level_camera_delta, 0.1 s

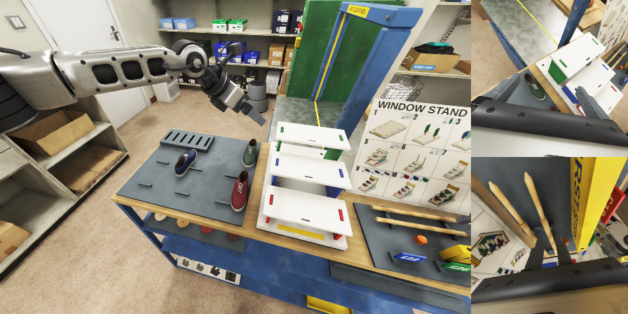R 591 422 184, -56 82 12, -20 0 -98, 24. L 40 238 439, 63 71 33, 46 0 -89, 110. Base. Camera 1341, 0 69 72, 100 0 0

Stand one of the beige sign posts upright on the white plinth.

R484522503499500500500 L500500500 B500500500
